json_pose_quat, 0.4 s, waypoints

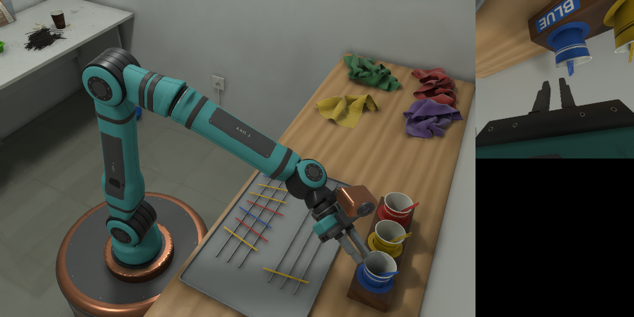R 754 310 144, 89 2 -46, -3 100 -1, 19. Camera 1030 -277 977, -59 46 -67, 61 79 0
{"arm": {"position": [0.754, 0.310, 0.144], "rotation": [0.521, -0.013, 0.854, 0.004], "gripper": 0.019}}

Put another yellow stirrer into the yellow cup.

{"arm": {"position": [0.724, 0.279, 0.125], "rotation": [0.368, -0.049, 0.928, 0.018]}}
